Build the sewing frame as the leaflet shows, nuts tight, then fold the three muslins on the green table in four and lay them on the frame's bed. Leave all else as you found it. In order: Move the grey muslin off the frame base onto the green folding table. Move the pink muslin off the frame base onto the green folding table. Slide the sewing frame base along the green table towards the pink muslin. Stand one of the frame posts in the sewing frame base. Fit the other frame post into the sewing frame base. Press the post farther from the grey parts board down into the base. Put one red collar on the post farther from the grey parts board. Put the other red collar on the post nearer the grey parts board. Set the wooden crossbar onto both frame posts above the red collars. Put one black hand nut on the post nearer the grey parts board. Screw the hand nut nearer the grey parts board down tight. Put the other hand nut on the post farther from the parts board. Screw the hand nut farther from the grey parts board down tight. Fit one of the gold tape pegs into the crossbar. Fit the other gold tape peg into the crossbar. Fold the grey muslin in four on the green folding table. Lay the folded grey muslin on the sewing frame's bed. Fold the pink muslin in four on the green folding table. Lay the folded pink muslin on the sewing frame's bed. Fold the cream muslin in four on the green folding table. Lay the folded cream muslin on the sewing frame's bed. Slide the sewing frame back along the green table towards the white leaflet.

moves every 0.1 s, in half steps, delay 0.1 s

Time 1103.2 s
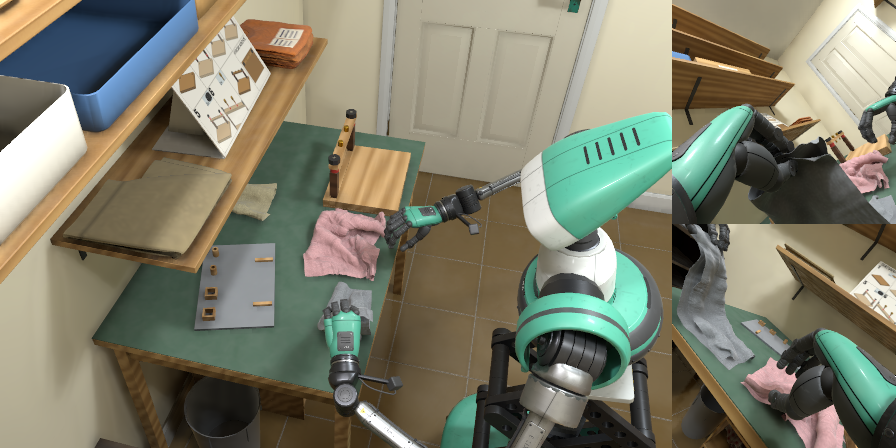C543 R543799556445582484422443476030t515524624i521569625m504569625r487569622l472571609e665749593 L508776483495538592502593462000t516468623i524456624m504454625r487453622l473451609e573785379

L510456535506490501500
L510456535504488499500
L512456534504486499500
L514454536502484500500
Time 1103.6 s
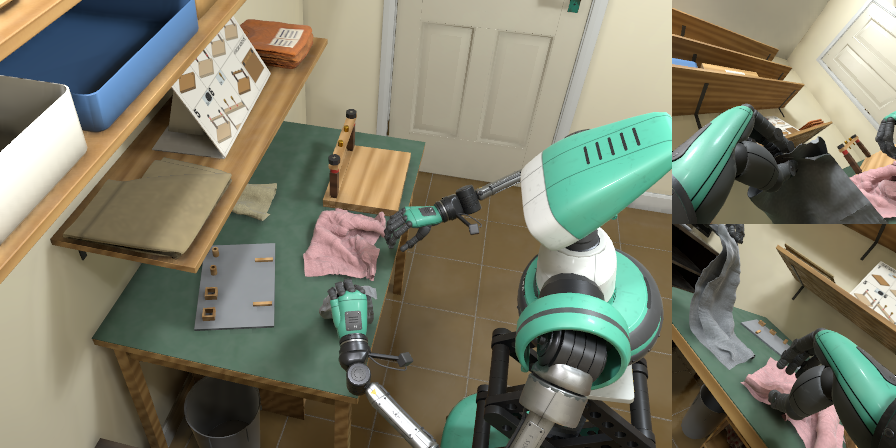C543 R543799556445582484422443476030t515524624i521569625m504569625r487569622l472571609e665749593 L510767490488535593505594465000t516468623i524456624m504454625r487453622l473451609e573785380

L515454538502482502500
L515452538500480500500
L512452536500480500500
L512452534500482500500
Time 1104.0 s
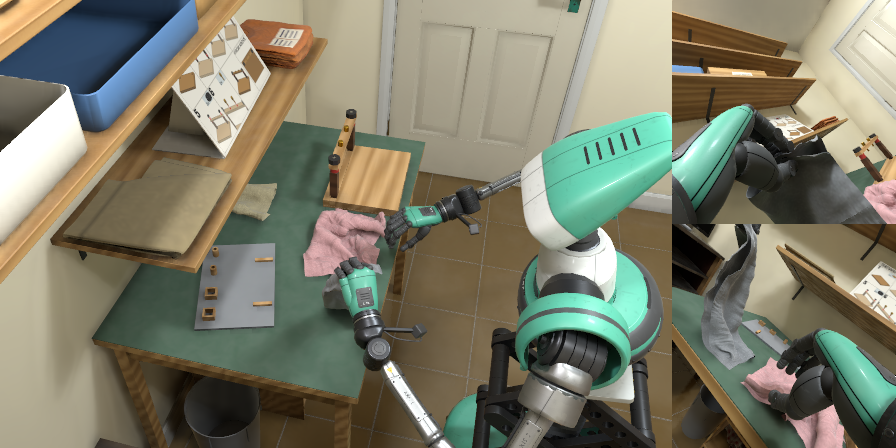C543 R543799556445582484422443476030t515524624i521569625m504569625r487569622l472571609e665749593 L512757498476534591509594467000t516468623i524456624m504454625r487453622l473451609e570783380

L511456531500482500500
L510456525500480500500
L509458519498480498500
L509458515495478497500
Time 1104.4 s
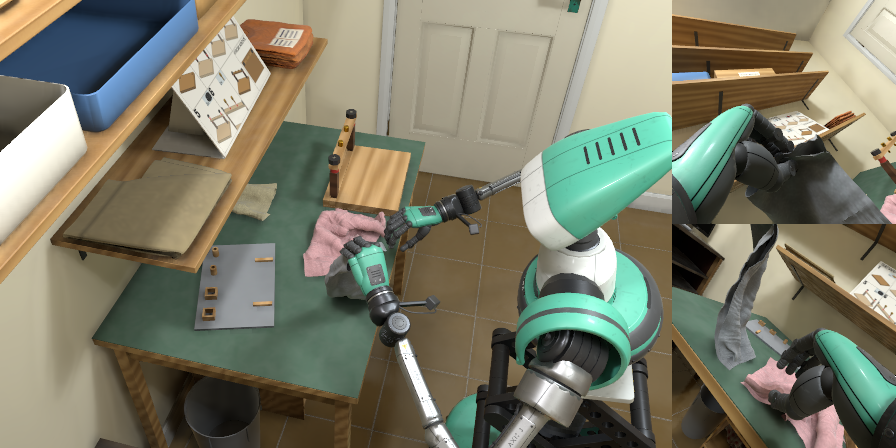C543 R543799556445582484422443476030t515524624i521569625m504569625r487569622l472571609e665749593 L514748504464535587514594468000t516468623i524456624m504454625r487453622l473451609e563776378

L506460513493476495500
L508462511491474493500
L510464509489474494500e460438513
L509468507489476494500e465452518
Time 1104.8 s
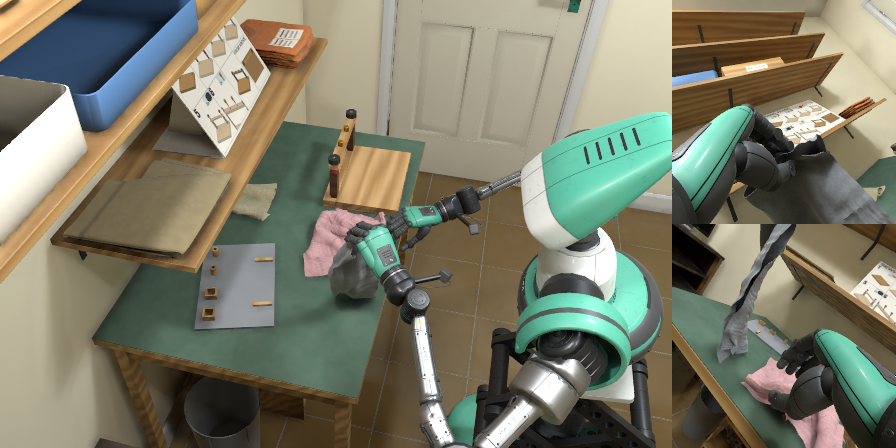C543 R543799556445582484422443476030t515524624i521569625m504569625r487569622l472571609e665749593 L515740507452541578523591466000t516468623i524455624m504454625r487453622l473451609e553761377

L509472505491480493500e471468523
L509476505493482495500e476480524
L509480503495486497500
L506484501495488497500
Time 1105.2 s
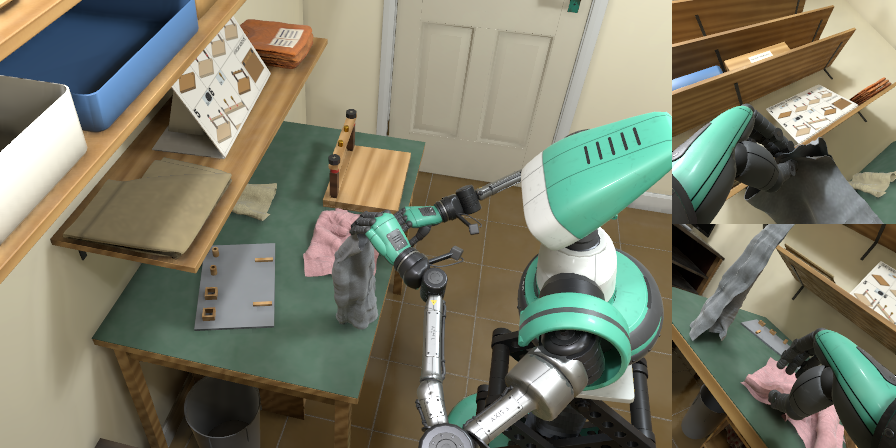C543 R543799556445582484422443476030t515524624i521569625m504569625r487569622l472571609e665749593 L517735508444548567531588464000t516468623i524455624m504454625r487453622l473451609e547753382

L504490499496492499500
hold
L502498500500498500500
hold
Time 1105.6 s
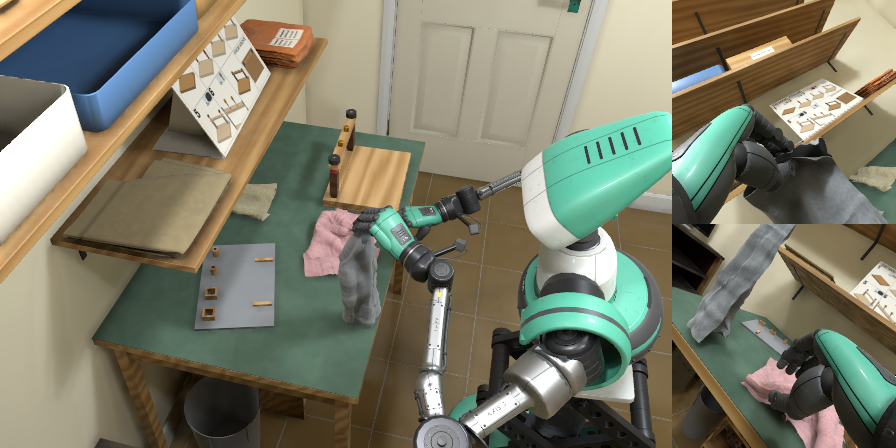C543 R543799556445582484422443476030t515524624i521569625m504569625r487569622l472571609e665749593 L517733507441550564534587463000t516468623i524455624m504454625r487453622l473451609e545752384

hold
hold
hold
hold
